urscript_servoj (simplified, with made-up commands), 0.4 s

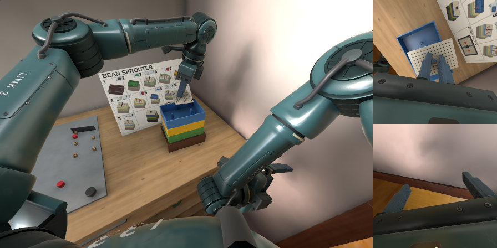R joints 108 -13 -139 118 -92 106 -101, 352 -170 93, 48 -82 -33, 38 -15 91, 110. L joints 107 18 -102 66 95 -104 136, 557 163 223, -1 30 -95, 100 2 0, 15. Torso joints 353. Base. Camera 110 22 488, 72 19 -67, 26 -97 0
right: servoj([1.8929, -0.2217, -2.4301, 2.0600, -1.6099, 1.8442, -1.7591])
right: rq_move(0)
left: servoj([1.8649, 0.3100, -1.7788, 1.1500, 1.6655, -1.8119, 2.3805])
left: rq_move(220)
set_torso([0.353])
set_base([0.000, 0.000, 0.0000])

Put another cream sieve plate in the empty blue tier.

right: servoj([1.8920, -0.2221, -2.4309, 2.0595, -1.6104, 1.8440, -1.7586])
left: servoj([1.8004, 0.1973, -1.7760, 1.0367, 1.6672, -1.7954, 2.4784])
left: rq_move(231)
set_base([0.000, 0.000, -0.0001])
